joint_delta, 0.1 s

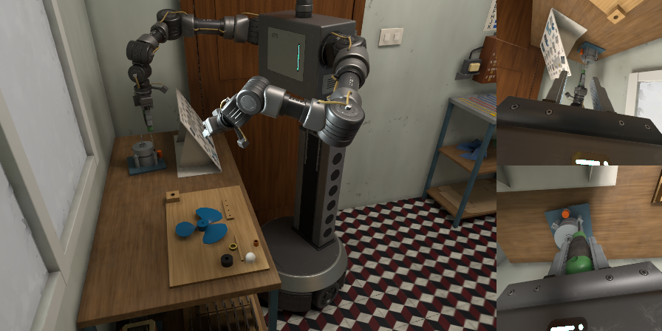R joints 99 33 -114 79 -73 11 148, 596 -323 228, 0 0 -100, 21 98 0, 33. L joints 71 42 -63 102 -63 17 61, 530 114 327, 0 -78 -62, 100 0 0, 40. Torso joints 849. Base. Camera 1038 1063 842, -48 -71 -52, -82 57 -2

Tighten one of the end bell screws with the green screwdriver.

R527498463517522520220487 L500501501502500500501500 B500500500
